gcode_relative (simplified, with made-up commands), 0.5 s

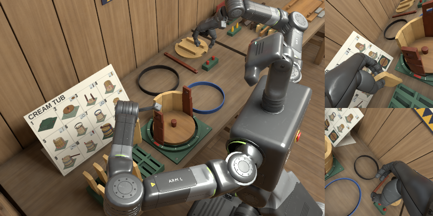R 400 -330 302, 0 0 -100, 99 16 0, 40, tips 15 20 124, 24 74 126, 6 74 125, -10 40 66, -22 39 59. L 469 134 210, 3 -3 -100, -69 72 -4, 10, tips 15 -33 124, 23 -58 125, 6 -58 125, -10 -42 56, -22 -42 51. Base. Camera -66 707 1146, 38 -55 -74, -85 -53 -4

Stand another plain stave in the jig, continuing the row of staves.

T1 G91 G1 X-0.2 Y-0.3 Z0.0
T2 G91 G1 X4.1 Y-67.3 Z-4.0 A-0.2 B-0.7 C31.8 S0.0
T2 M100 (thumb) 0.0 -1.0 -0.5
T2 M100 (ring) 0.0 -1.3 -0.4
